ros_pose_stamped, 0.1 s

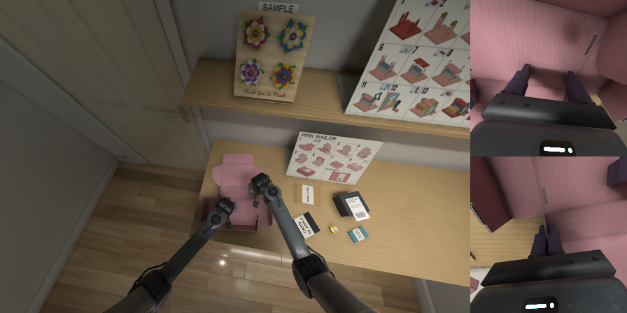R 441 -116 47, -1 -1 -100, 3 100 -1, 8. L 376 42 17, 17 -1 -98, 3 100 0, 70. Base. Head 0 63. Camera 223 0 945, 45 0 -89, 0 -100 0
right_pose: {position: {x: 0.4413, y: -0.1164, z: 0.0468}, orientation: {x: -0.015, y: -1.000, z: 0.004, w: 0.007}}
right_gripper: {position: 0.0076}
left_pose: {position: {x: 0.3760, y: 0.0417, z: 0.0168}, orientation: {x: 0.017, y: 0.996, z: -0.001, w: 0.087}}
left_gripper: {position: 0.0699}
base: {forward: 0.0000, left: 0.0000, turn_left: 0.000}
head: {pan: 0.001, tilt: 1.101}

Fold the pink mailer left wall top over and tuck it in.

right_pose: {position: {x: 0.4164, y: -0.1154, z: 0.0507}, orientation: {x: -0.015, y: -0.997, z: 0.002, w: -0.071}}
right_gripper: {position: 0.0071}
left_pose: {position: {x: 0.3742, y: 0.0427, z: 0.0048}, orientation: {x: 0.015, y: 0.996, z: -0.001, w: 0.090}}
base: {forward: -0.0002, left: 0.0002, turn_left: 0.000}
